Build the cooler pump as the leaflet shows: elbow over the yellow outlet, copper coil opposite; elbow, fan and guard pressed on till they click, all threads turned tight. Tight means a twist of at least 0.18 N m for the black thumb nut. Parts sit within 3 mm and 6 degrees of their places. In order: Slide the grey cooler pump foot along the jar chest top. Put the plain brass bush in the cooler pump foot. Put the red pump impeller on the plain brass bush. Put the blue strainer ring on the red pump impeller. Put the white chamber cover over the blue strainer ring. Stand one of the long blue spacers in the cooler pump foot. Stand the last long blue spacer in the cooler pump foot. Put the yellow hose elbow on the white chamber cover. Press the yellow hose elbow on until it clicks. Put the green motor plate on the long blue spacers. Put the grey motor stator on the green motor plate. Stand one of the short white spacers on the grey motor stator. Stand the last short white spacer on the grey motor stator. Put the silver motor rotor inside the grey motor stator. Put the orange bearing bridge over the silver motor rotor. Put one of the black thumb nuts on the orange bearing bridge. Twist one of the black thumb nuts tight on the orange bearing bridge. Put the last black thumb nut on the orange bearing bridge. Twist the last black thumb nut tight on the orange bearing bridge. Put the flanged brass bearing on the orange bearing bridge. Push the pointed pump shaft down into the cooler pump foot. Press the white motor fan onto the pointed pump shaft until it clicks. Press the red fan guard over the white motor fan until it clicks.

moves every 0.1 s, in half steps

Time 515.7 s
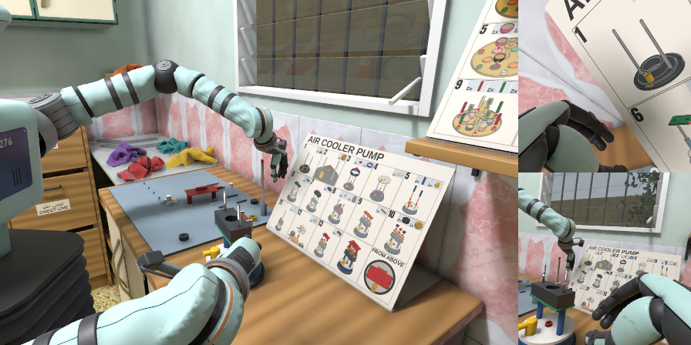C518 R489575363477566572571461559013t513527605i518551606m504552605e414570303 L517582485501600499448500415028t513481604i518440605m504440605e438509491

L498528502
L498542502
L498548500502502500500
L498550500
L498550502
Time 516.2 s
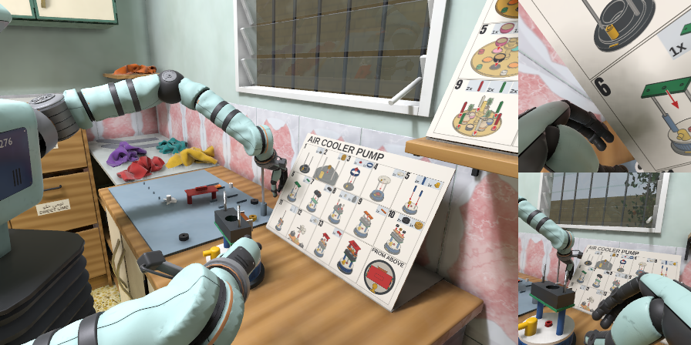C518 R489575363477566572571461559013t513527605i518551606m504552605e414570303 L517595485500600500447500415028t513481604i518440605m504440605e440516490

L498550502500500500500e517534481
L498550502
L498548500
L498546500500502500500
L498534500
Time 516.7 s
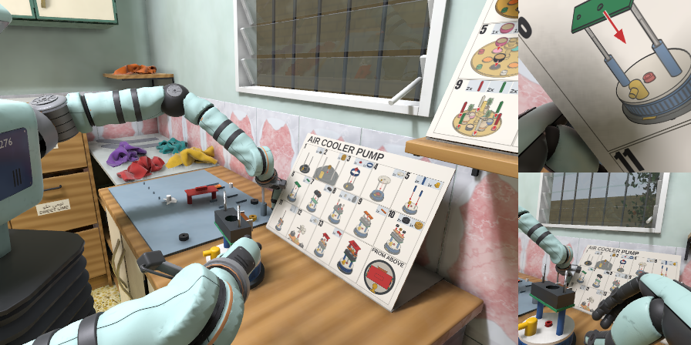C518 R489575363477566572571461559013t513527605i518551606m504552605e414570302 L517610485500600500446500416028t513481604i518440605m504440605e443525487

L496514501500500500500
hold
hold
Lt500496500i500505500m500505500
hold
Lt500496500i500506500m500505500
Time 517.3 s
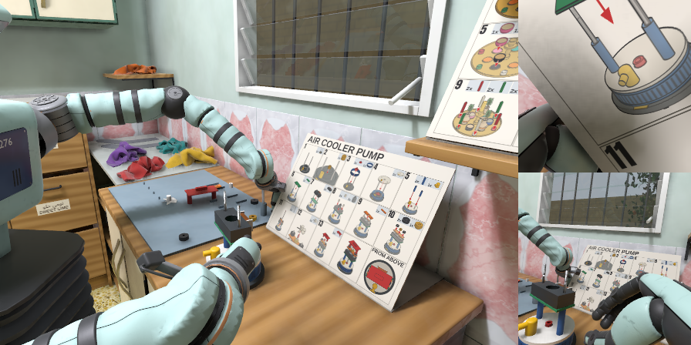C518 R489575363477566572571461559013t513527605i518551606m504552605e414570302 L517610486500600500446500416022t513479604i518444606m504444605e443526486

Lt500497501i500506500m500505500
Lt500497501i500506500m500505500
Lt500496500i500506500m500505500
Lt500494500i500506500m500505500
Lt500494500i500506500m500505500
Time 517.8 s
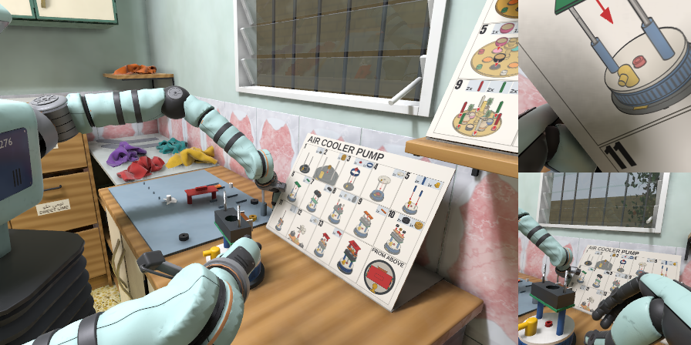C518 R489575363477566572571461559013t513527605i518551606m504552605e414570302 L517610486500600500446500416010t513474605i518452606m504451605e443526486

Lt500499500i500503500m500503500
Lt500494498i500505498m500502499
Lt501488496i499507497m500503498
Lt501484494i499509496m500504497
hold
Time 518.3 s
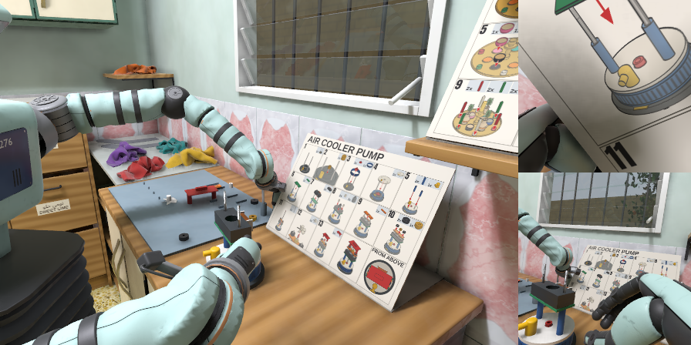C518 R489575363477566572571461559013t513527605i518551606m504552605e414570302 L517611486500600500446500416007t513472605i517454606m503452605e443526486

Lt501485495i500510496m500506498
hold
Li499510496
Lm501507497
L498482500t501490496i499504498
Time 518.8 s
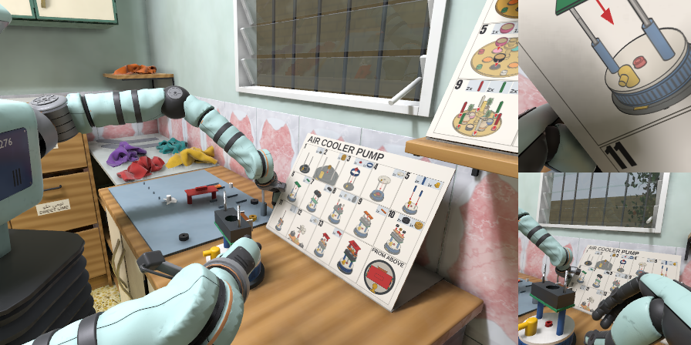C518 R489575363477566572571461559013t513527605i518551606m504552605e414570302 L517610486500600500446500416003t513470604i518457605m503451606e443526486

L498456500t501492498i500503499
L498428502
L496408501i499504499
L497396497t500490497
Re503500505 L495394493t500489496i499505498m501507496e486446499
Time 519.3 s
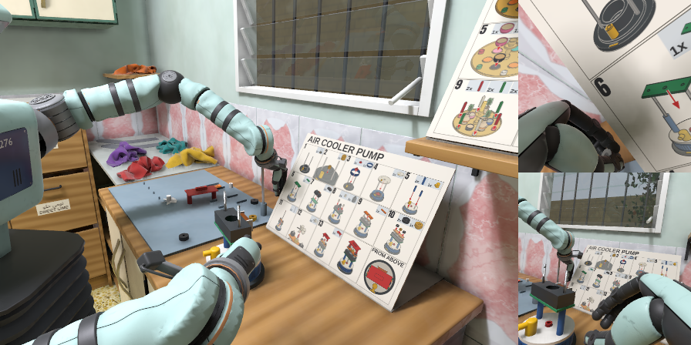C518 R489575363477566572571461559013t513527605i518551606m504552605e414570302 L517591485500600500446500416004t513471604i518456605m503452606e440515490

L492402482t501487496i499506497m501508496
L486414464502504500500t501487495i499507497
L482432453502514500500
L482456453500526502500i500506498
L481472448498534502500
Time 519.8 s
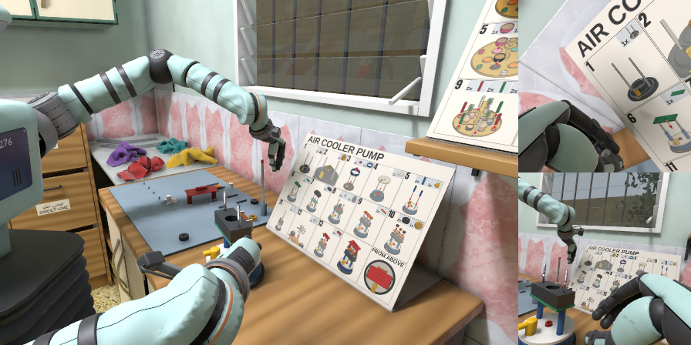C518 R489575363476566572571461559013t513527605i518551606m504552605e414571303 L514571476500600500438500422004t513470604i518457605m503451606e435502491

L477480439498536500500
L475484431500534500500t500489497i499505498
L473484422500534502500t500488496
L474486418500536502500
L471486420498536500500t500487496
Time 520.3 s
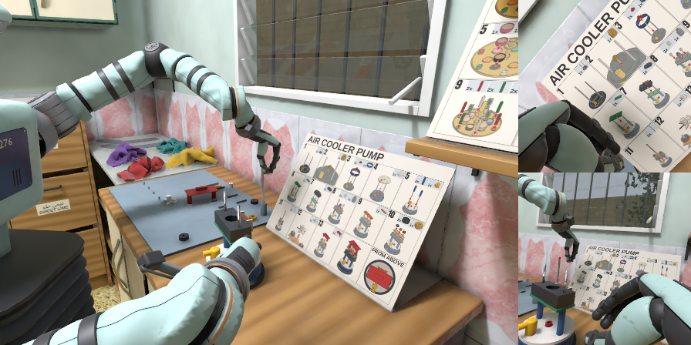C518 R489575363477566572571461559013t513527605i518551606m504552605e414571303 L507567456500600500415500447004t513471604i518457605m503452606e433498491

L471486420498536500500e502490484
L471486422498536502500e502488480
L473486422498536502500e506496481
L473484420498536500500
L471486420498536500500
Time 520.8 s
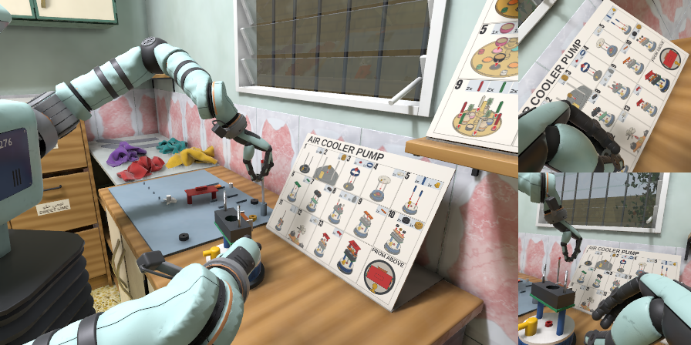C518 R489575363477566572571461559013t513527605i518551606m504552605e414571303 L500564434500600499402500479004t513471604i518457605m503451606e434496486

L471486422498536500500
L473486422498536500500
L473486422500534502500m501509495
L472486424500534502500
L476488433498536500500
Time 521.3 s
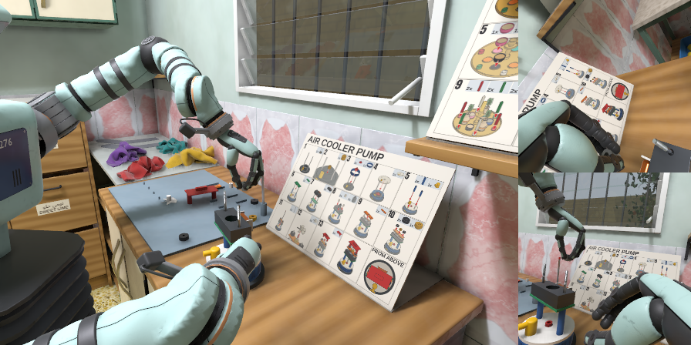C518 R489575363477566572571461559013t513527605i518551606m504552605e414571303 L493561412499600500401499513004t513471604i518457605m504452606e436496479

L481498448498528500500
L487514468498514500500
L491518484
hold
hold
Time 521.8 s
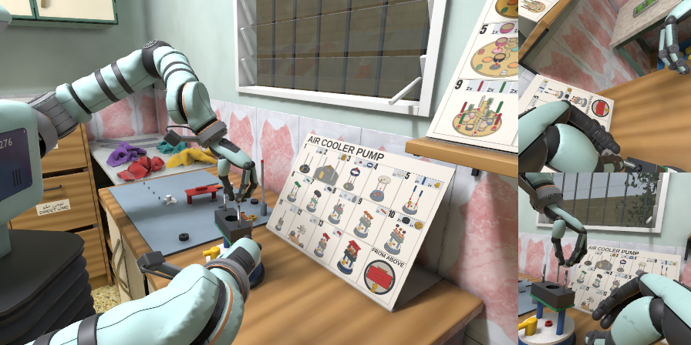C518 R489575363477566572571461559013t513527605i518551606m504552605e414571303 L490563403499600499404499526004t513471605i518457605m504452605e438498476

hold
hold
hold
L499498504
hold
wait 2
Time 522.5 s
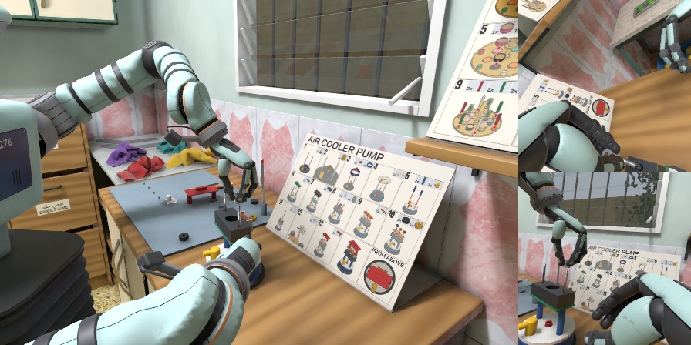C518 R489575363477566572571461559013t513527605i518551606m504552605e414571303 L490563403499600499404499526004t513471605i518457605m504452605e438498476

L498502500
L498510498
L498514500
L498512502
L498506502
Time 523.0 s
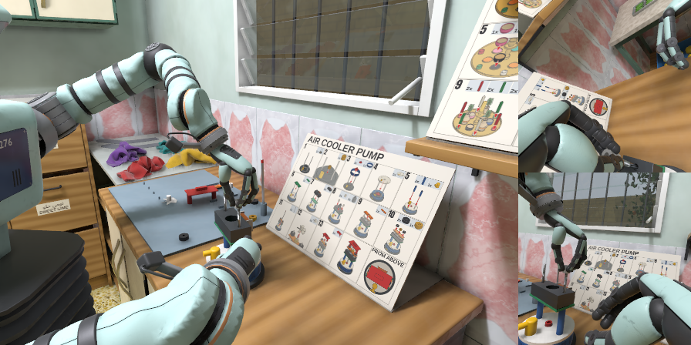C518 R489575363477566572571461559013t513527605i518551606m504552605e414571303 L490566403499600499403499526004t513471605i518457605m504452605e439500476

hold
hold
L498506500
L498516500
L498522502
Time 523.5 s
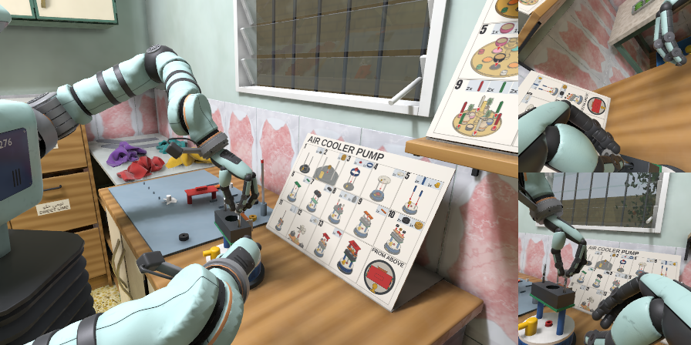C518 R489575363477566572571461559013t513527605i518551606m504552605e414571303 L491569403499600499404499526004t513471605i518457605m504452605e440501475

L498522502e506510493
L500514502
L499504504t501487495i499504498
L497500503
L495500503
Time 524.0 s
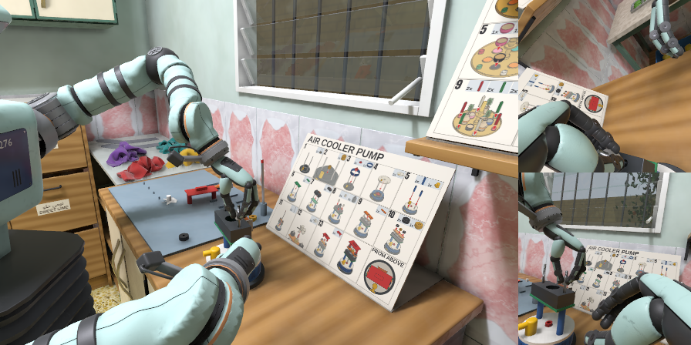C518 R489575363477566572571461559013t513527605i518551606m504552605e414571302 L491573403499600499404500526004t513471604i518457605m504452605e440502475

L496500501t501489496i500503499
L496498499t500491497i500502499m500507496
L498500498m500508496
hold
L500500502t500490497i499503499
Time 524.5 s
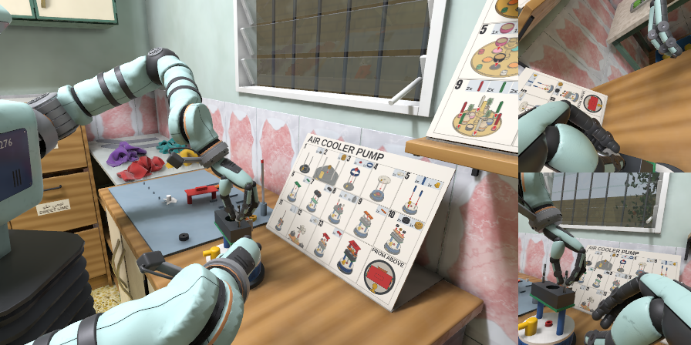C518 R489575363477566572571461559013t513527605i518551606m504552605e414571302 L491573402499600499404499526004t514471604i518456605m504452605e441503474

Lt500489497
L497502503
L495504503
hold
hold
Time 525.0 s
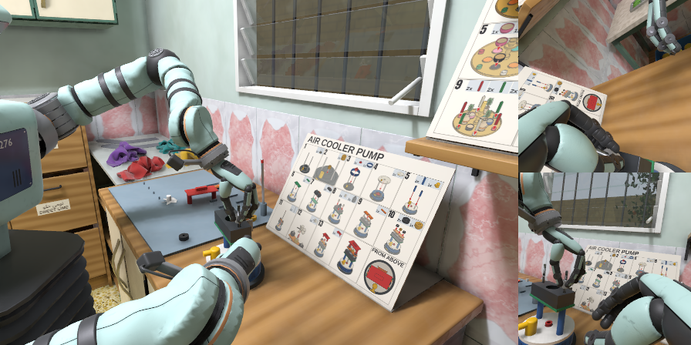C518 R489575363477566572571461559013t513527605i518551606m504552605e414571302 L490574403499600499403499526004t514471604i518456605m504452605e441503474

hold
L498508500
L496516499
L496512499
hold
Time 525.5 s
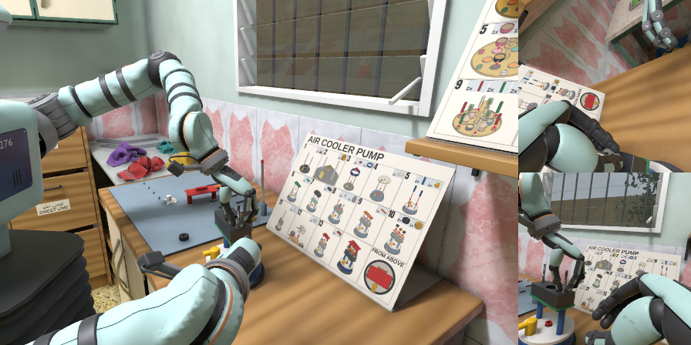C518 R489575363477566572571461559013t513527605i518551606m504552605e414571302 L490577402499600499403499526004t514471604i518456605m504452605e442505474

hold
Lt500487495i500505498m500509496
Lt500490497i500504499m500507497
Lt500497499i500501500m500502499
Lt500501500i499499500m501500500
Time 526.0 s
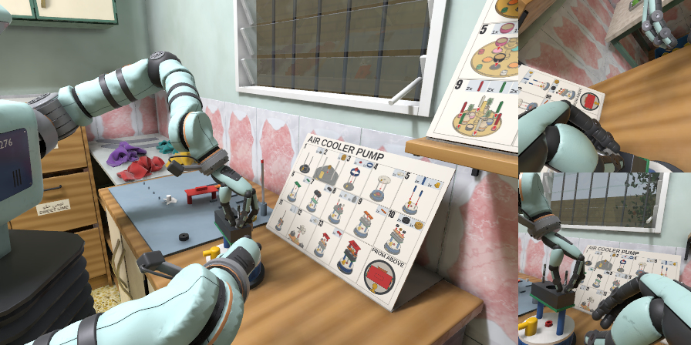C518 R489575363477566572571461559013t513527605i518551606m504552605e414571302 L490577402499600499404499526005t514471604i518456605m503451605e442505474

Lt500502500i500498500m501499500
L498498502t500502500i500498500m501498500
Lt500502500i500497500m500498500
Lt500505500i500492500m500494500
Lt500507500i500487500m500491500
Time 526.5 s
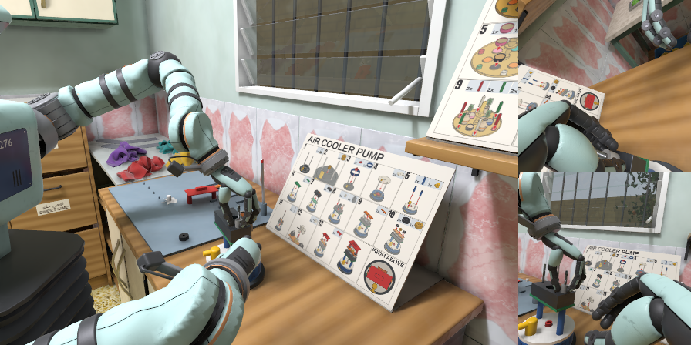C518 R489575363477566572571461559013t513527605i518551606m504552605e414571302 L490577402499600499404499526015t513476605i518450605m504446605e442505474

Li500489500m500494500
hold
hold
Lt499500500
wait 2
L498468502
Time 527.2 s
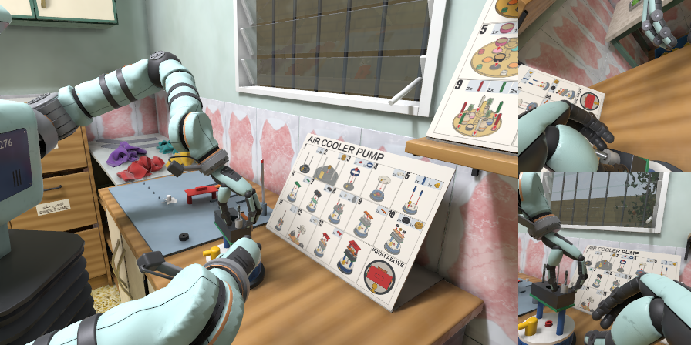C518 R489575363477566572571461559013t513527605i518551606m504552605e414571302 L490576402499600499403499526026t512480605i518441605m504442605e442505474

L497438505
L496418520
L494414537500498500500t500501500i500499500m500499500
L493438550500488500500
L493470558500478500500
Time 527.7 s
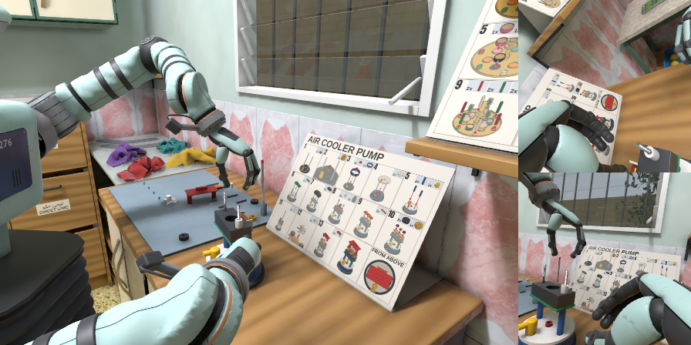C518 R489575363477566572571461559013t513527605i518551606m504552605e414571302 L489558411500600498402500520027t512480605i518440605m504441605e435496481

L492494562500470500500
L492506564502464500500e483484519
L491514576502464500500e483488523
L490522590500462500500
L488524596500462500500
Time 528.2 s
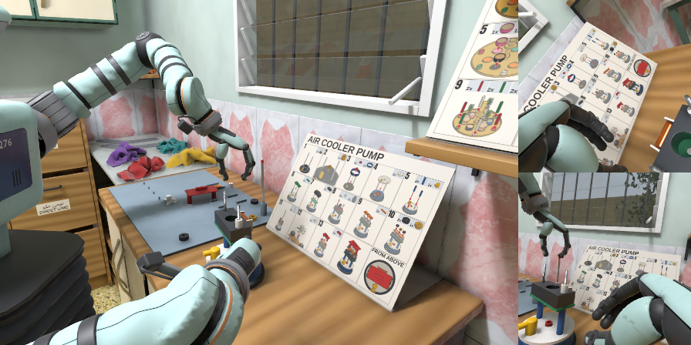C518 R489575363477566572571461559013t513527605i518551606m504552605e414571303 L487562432500600498401500487028t512481605i518440605m504441605e430492490

L488524596502462502500
L488526596502462502500
L488526596502462500500
L488526596502462500500
L488524596502462500500
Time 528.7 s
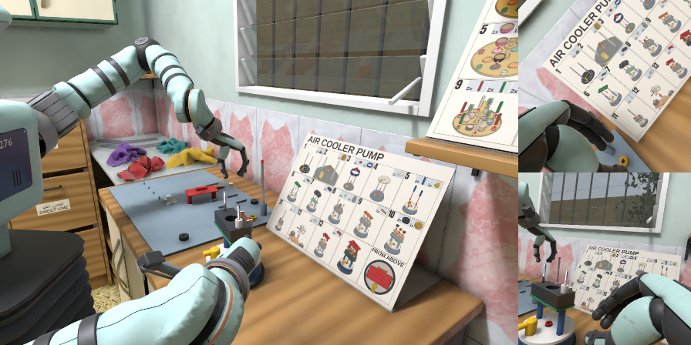C518 R489575363477566572571461559013t513527605i518551606m504552605e414571303 L485570458500600498412499453028t512481605i518440605m504441605e423495502

L486524595502464500500
L488526596502464500500
L488526596502462500500e484526535
L488524596502462500500
L489524594500462500500
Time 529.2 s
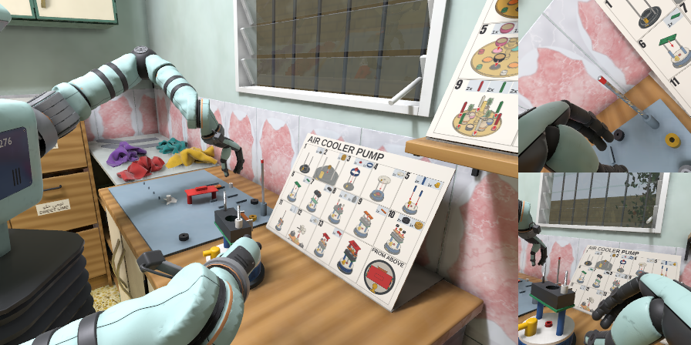C518 R489575363477566572571461559013t513527605i518551606m504552605e414570303 L482577484500600498434499425028t512481605i518440605m504441605e417500513

L487524593500462500500e481530530
L489524594502464500500
L489524594502464500500
L487522593502462498500
L487524591502462498500e490522516
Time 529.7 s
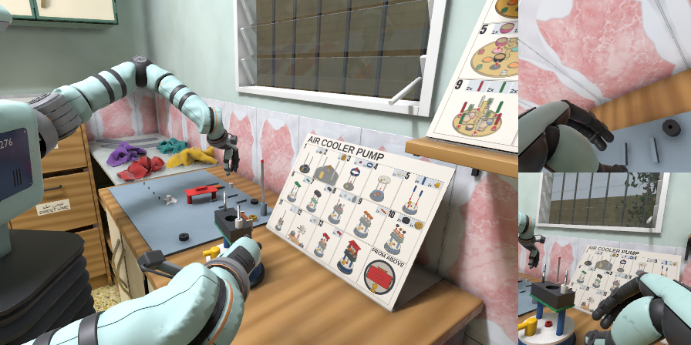C518 R489575363477566572571461559013t513527605i518551606m504552605e414571303 L480585511501600499465499407028t512481605i518440605m504441605e411507520

L487524591502464500500e494528515
L489522594502464500500e498522510
L489522594500464498500e503518505
L489522592500464498500e508514500
L488522588502464500500
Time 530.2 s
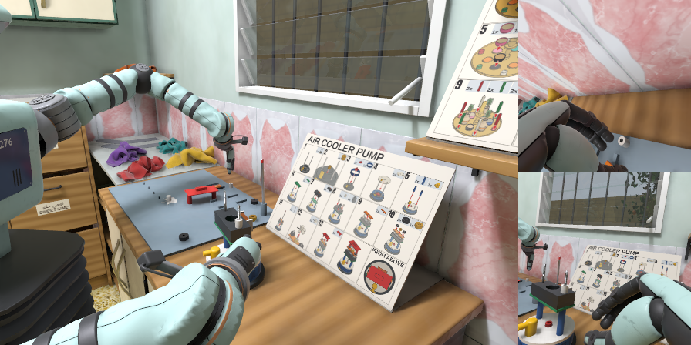C518 R489575364477566572571461559013t513527605i518551606m504552605e414571303 L477592537501600499499499400028t512481605i518440605m504441605e410512523

L490522580502466500500
L491528557502476498500
L495530532502488498500
L497518512
L498502502
